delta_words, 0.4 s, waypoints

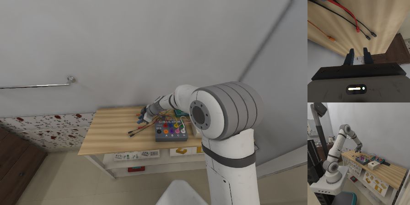R -96 562 425, -64 77 8, -13 0 -99, 28. Base. Head 46 43. Camera 663, 0 68 73, 100 0 0

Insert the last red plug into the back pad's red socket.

R down 78 near 2 ccw 2 close 3
